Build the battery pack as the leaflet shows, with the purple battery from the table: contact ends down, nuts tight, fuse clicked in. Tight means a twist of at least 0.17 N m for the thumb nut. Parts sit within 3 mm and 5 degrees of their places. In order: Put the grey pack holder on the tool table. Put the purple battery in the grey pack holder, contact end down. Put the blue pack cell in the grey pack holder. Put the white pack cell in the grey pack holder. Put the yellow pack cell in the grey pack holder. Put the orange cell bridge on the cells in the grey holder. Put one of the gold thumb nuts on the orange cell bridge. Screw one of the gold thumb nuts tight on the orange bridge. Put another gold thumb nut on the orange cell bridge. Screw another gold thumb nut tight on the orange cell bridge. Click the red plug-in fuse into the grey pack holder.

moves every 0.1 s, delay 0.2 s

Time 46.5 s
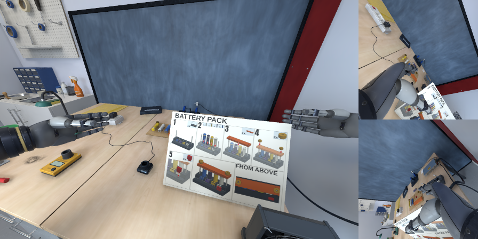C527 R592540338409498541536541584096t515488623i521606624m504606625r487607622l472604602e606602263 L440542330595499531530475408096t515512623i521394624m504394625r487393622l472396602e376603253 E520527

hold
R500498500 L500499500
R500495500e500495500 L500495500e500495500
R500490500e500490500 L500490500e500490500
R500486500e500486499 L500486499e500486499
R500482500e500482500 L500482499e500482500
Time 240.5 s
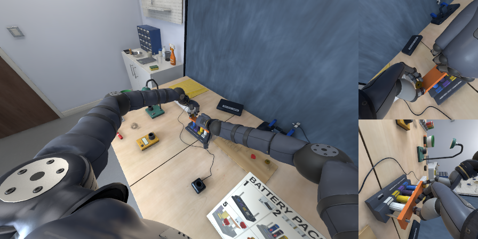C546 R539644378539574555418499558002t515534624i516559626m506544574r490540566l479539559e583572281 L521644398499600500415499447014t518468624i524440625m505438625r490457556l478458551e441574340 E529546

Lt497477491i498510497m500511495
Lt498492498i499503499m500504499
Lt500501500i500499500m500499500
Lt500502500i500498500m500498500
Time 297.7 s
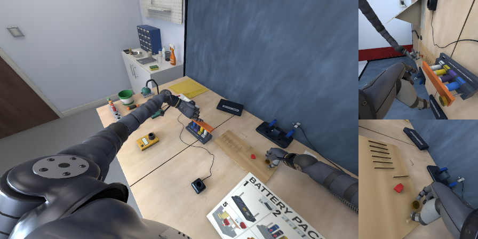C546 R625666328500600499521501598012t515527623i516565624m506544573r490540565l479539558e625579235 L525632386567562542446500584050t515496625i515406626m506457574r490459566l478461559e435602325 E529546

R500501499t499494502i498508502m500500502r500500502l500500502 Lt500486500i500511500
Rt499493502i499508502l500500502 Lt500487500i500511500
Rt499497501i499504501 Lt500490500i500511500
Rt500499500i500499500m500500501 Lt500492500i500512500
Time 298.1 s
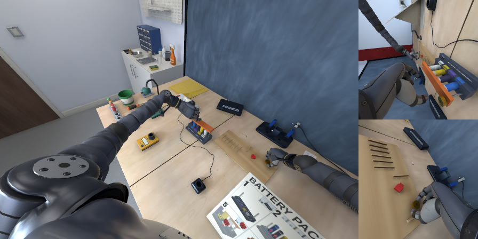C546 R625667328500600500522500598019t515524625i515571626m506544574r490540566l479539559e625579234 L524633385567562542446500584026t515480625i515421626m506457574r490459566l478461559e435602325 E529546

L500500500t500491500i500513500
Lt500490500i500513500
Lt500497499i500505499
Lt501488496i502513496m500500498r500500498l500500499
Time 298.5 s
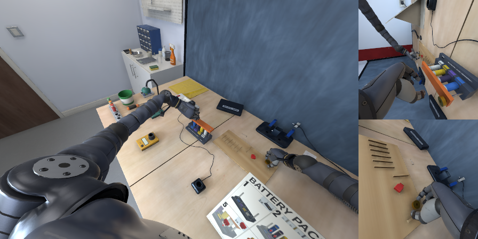C546 R625667328500600500522500598018t515524625i515570626m507544574r490540566l479539559e625579234 L525633385567562542446500584010t515471625i515435626m506457574r490459566l478461559e435602325 E529546

Lt500498500i500504500m500499500r500501500l500500501
Rt499500500 Lt500497499i500504499l501500500
Lt501488496i502512495m500500498r500500498l501499499
Rt499503500i500496500 Lt500502500i500499500m500501500r500500501l501500500
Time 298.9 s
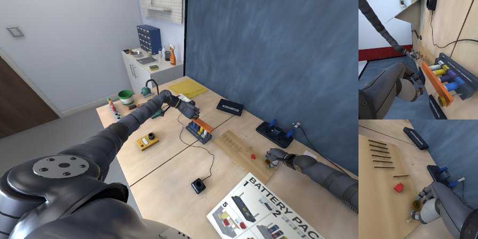C546 R625667328500600500522500598018t515524625i515570626m507544574r490540566l479539559e625579234 L525633385567562542446500584000t515464623i516444624m506456574r490460566l479461559e435602325 E529546

Rt500505500i500494500 Lt500496499i500504499m500500499r500499499l500500499
Rt500505500i500494500 Lt500501501i500499501m500500497r500500497l500500497
Rt500505500i500493500 Lt500498500i500502500m500500497r500500497l500500497
Rt500501500i500497500 Lt500504502i499494502m500500502r500500502l500500502
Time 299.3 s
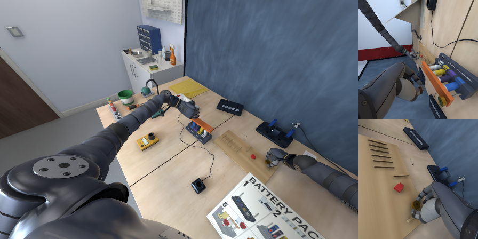C546 R625667328500600500522500598012t515528625i515565626m507544574r490540566l479539559e625579234 L525633385566562542446500584000t516461622i517448623m506456572r490460564l479461557e435602325 E529546

Rt500505499i501494498m500500499 Li499494502
R500500500t501509497i502490496m500500497r500500497l500501498 Lr500500502l500500502
Rt501511497i502489497l501500497 Lr500500501l500500501
Rt501512497m500500497r500500497l501500497
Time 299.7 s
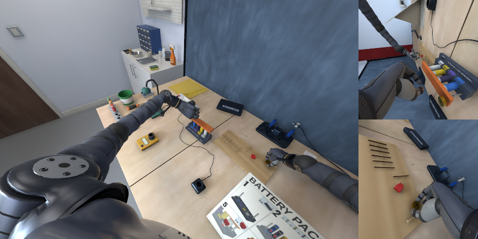C546 R625667328500600500522500598010t515528625i515563625m507544573r490540565l479539559e625579234 L525633385566562542446500584000t515464624i516442625m507456574r490460565l479461559e435602325 E529546

Rm500500497r500500497l501500498
R500499500m500500497r500500497l500500498
R498489501m500500497r500500497l500500498
R495478502
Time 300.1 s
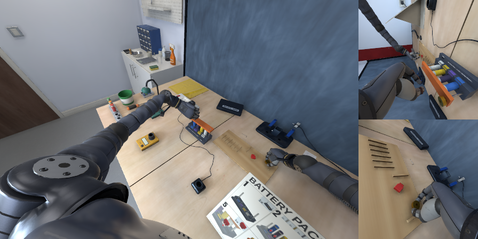C546 R625666328500600500522500598009t515529624i516563626m507544569r491540561l479539555e625579234 L525633385566562542446500584001t515465624i516442625m507456574r490460566l479461559e435602325 E529546

R484474508500498500500t500510497i501489496m500500497r500501497l500501498
R470477516500495500500
R460482521500493500500m500500497l500501498e494495520
R457485523500493500500i502490497m500500497r499501499e492494522
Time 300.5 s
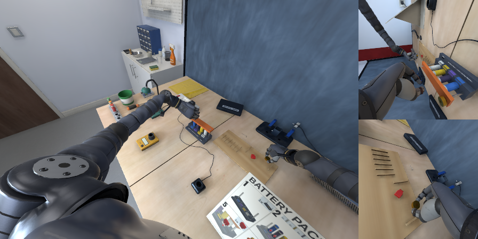C546 R616656333500600500517500599009t515529624i515563625m507544566r491541558l479540553e626576236 L524633386566562542446500584001t515465624i516442625m507456574r490460566l479461560e435602325 E529546

R456486523500494500500e489497526
R456485523500494500500e488497525
R456485522500493500500t501511497m500501499r500501499l500501499e486497527
R456486523500493500500e484497527 L500500500
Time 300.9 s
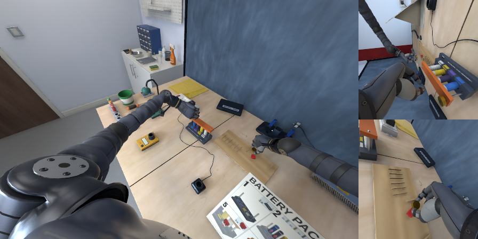C546 R599651341500600500509500600009t515529624i516563625m507544563r490541557l479541552e622574246 L525633385566562542446500584001t515465624i516442625m507456574r490460566l479461560e435602325 E529546

R456486523500493500500e482497527 L502505501
R457486523500493500500e481497526 L505511503
R457485523501493500500e479496527 L507513504
R457486523501494500500e477496527 L507514504
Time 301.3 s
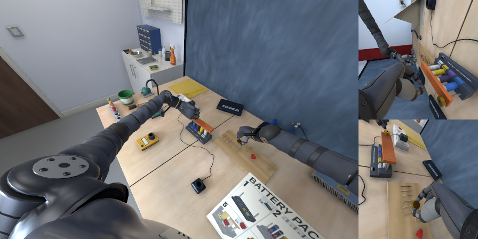C546 R578644352500600500497500600010t515529624i516563625m507545562r490542556l478542551e614572257 L526636386567562542446501584001t515465624i516442625m507456574r490460566l479461560e437602325 E529546

R456485523500494500500e474494528 L507514503
R456485522500494500500 L506514503501500500500
R457486522500493500500 L504508502
R459489521500493500500 L501503501
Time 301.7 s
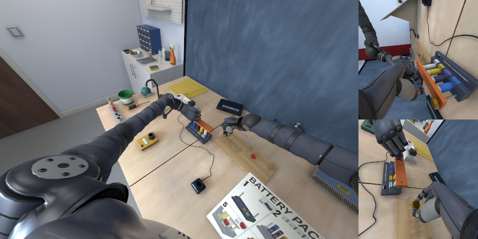C546 R559638362500600500487500599010t515529624i516563625m507545562r490542556l478542551e603570269 L529641388567562542447500585001t515465624i516442625m507456574r490460566l479461560e442603325 E529546

R468498516501495500500
R480509510501497500500
R491510505
R498504502
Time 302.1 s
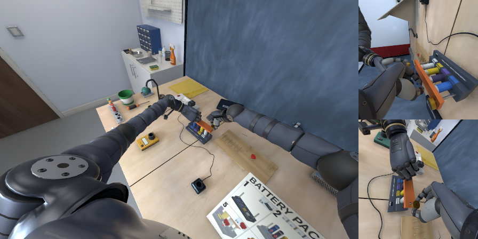C546 R548638368500600500481500598010t515529624i516563625m507545562r490542556l478542551e592572276 L529642388567561542447500585001t515465624i516442625m507456574r490460566l479461560e443603326 E529546

hold
hold
R500500499
L500504501
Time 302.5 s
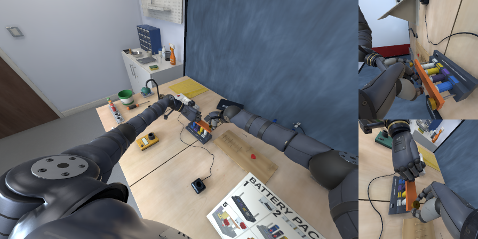C546 R547639369500600501481500598010t515529624i516563625m507545562r490542556l478542551e591572277 L529642388567561542447500585001t515465624i516442625m507456574r490460566l479461560e442603326 E529546

L499509502
L499510501
L499509500
L499509499
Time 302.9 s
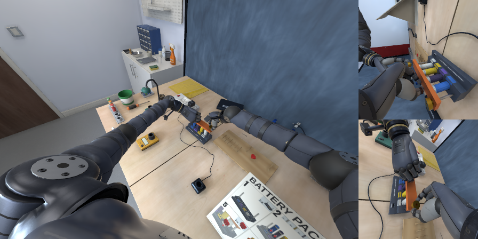C546 R547639369500600501481499598010t515529624i516563625m507545562r490542556l478542551e591573277 L529644389567561542447500585001t515465624i516442625m507456574r490460566l479461560e444604326 E529546

L499510500
L499511500
L499512500i500499501
L499513500i500498501
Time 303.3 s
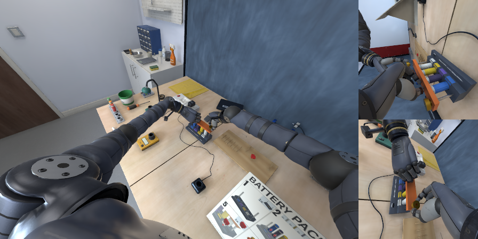C546 R547639369500600501481499598010t515529624i516563625m507545562r490542556l478542551e591573277 L529645389568560543447500585001t515465624i516442625m507456574r490460566l479461560e445604326 E529546

hold
L500513500
hold
hold
R501501503 L500514500
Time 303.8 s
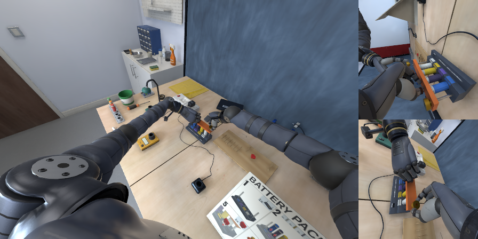C546 R547639369500600501481499598010t515529624i516563625m507545562r490542556l478542551e591573278 L529645389568560543447501584001t515465624i516442625m507456574r490460566l479461560e445604326 E529546

R502502505499500500500
R502503506 Li500497500
R502505505
R501506503
R501507502 Li500497501
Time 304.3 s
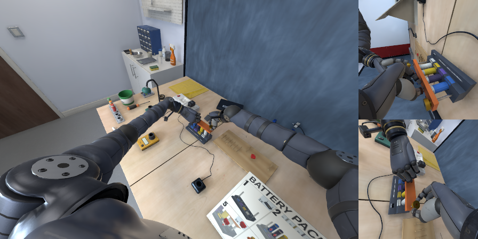C546 R547639370500600500481500598010t515529624i516563625m507545562r490542556l478542551e590573278 L529645390568559543446501584001t515465624i516441625m507456574r490460566l479461560e445604326 E529546

R500507501 Lt500498499i500499500
R500507502 Lt500493498i500504499m500500498r500500498l500500498
R501506502 Lt500491497i501507498m500500497r500500497l501500497
Lt501491497i502509497m500500497r500500497
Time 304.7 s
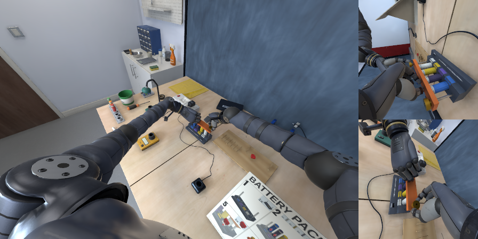C546 R547642370500600500481500598010t515529624i516563625m507545562r490542556l478542551e589575278 L529645389568559543447501585000t515461623i516442624m507456573r490460565l478461558e445604326 E529546

Lm500500497r500500497l501499497
L498514501499500503500t500497499i501506498m500500497r500500497
Lt500498500m500500497r500500497l500500498
Lm500500497r500500497l500500498
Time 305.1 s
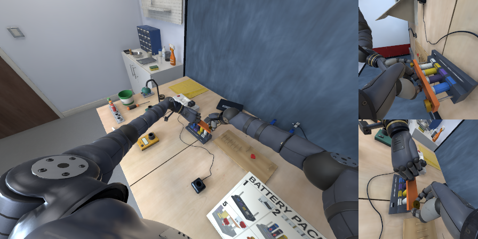C546 R547642370500600500481500598009t515529624i516563625m507545562r490542556l478542551e589575278 L529645389568560542447501585000t516456621i516444624m507456570r490460561l479460555e445604326 E529546

Lt500499500i501505499m500500497l500500498
Lt499509503i499497502m500501506r500500504l500501504
R500503503 L497514501i499496502l500501505
R500503504
